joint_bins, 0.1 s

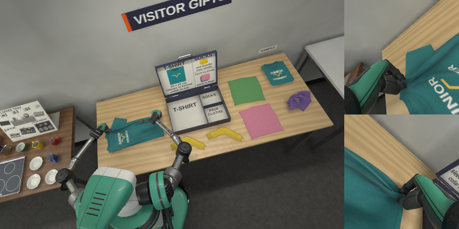R joints 68 36 -62 75 42 -60 38, 674 -206 816, 1 0 -100, 100 -1 1, 0, tips 15 36 125, 22 51 126, 5 51 125, -13 47 122, -28 49 109. L joints 84 44 -84 83 -127 57 -131, 655 208 848, 1 0 -100, -100 -1 -1, 1, tips 15 -37 125, 20 -53 126, 3 -53 126, -13 -47 122, -27 -49 110. Torso joints 220. Base. Camera -131 -415 2270, 48 4 -87, -20 -97 -16

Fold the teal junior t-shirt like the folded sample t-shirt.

128 128 128 128 128 128 128 0 128 128 128 128 128 128 128 128 128 128 128 128 128 128 128 128 128 128 128 128 128 128 0 128 128 128 128 128 128 128 128 128 128 128 128 128 128 128 128 128 128 128
